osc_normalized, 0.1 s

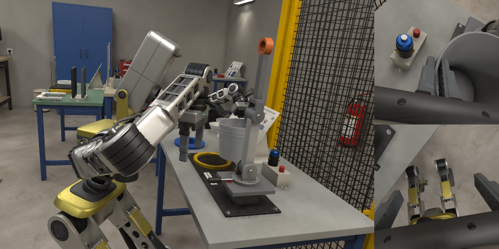R 320 -119 258, 0 0 -100, 0 -100 0, 110. L 422 401 218, 56 -53 -64, -64 -76 6, 8. Base. Camera 552 -816 538, -33 91 -27, 93 36 8

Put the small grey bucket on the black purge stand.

[0.000, 0.000, 0.000, 0.000, 0.000, 0.000, -1.00, -0.118, 0.053, -0.061, 0.000, 0.002, -0.113, 1.00, 0.000, 0.000, 0.000]
